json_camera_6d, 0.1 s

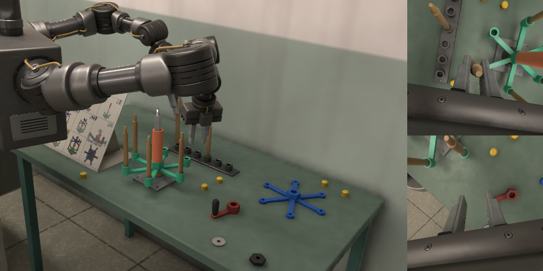R -18 11 1306, -13 81 57, 93 -10 35, 29. L -91 -91 1563, 27 95 15, -62 29 -73, 15. Base. Camera 766, 6 -91 -40
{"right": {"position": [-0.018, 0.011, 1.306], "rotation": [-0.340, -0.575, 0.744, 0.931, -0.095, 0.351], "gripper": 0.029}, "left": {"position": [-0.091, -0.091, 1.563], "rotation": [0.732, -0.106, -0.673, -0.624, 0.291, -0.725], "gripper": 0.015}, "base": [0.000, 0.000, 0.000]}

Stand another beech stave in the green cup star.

{"right": {"position": [-0.018, 0.012, 1.305], "rotation": [-0.340, -0.575, 0.744, 0.932, -0.096, 0.351], "gripper": 0.029}, "left": {"position": [-0.127, -0.083, 1.541], "rotation": [0.734, -0.104, -0.672, -0.625, 0.284, -0.727], "gripper": 0.000}, "base": [0.000, 0.000, 0.000]}
